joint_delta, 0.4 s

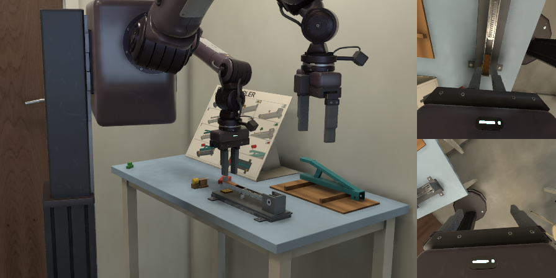R joints -15 127 25 128 -69 31 147, 376 -292 290, 0 0 -100, 0 -100 0, 110. L joints 91 51 -113 126 -72 -12 -85, 345 184 85, 0 0 -100, -93 -38 0, 23. Torso joints 762. Base. Camera -126 -1305 506, 26 94 -21, 96 -26 0

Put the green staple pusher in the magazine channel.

R500500500499500500499500 L509729489591478470590511 B500500500
